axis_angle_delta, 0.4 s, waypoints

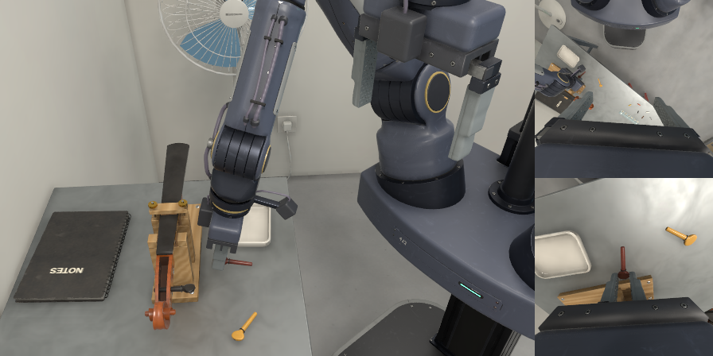R 454 -246 45, 17 -12 -98, 68 73 3, 20. L 377 14 420, 0 0 -100, 0 100 0, 110. Camera 743 254 687, -48 -61 -63, -78 62 -1

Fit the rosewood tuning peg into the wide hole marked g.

right position: -0.2 1.5 1.6; rotation: -0.10 0.08 0.99 30.4; gripper: 0.0
left position: 0.0 0.0 0.0
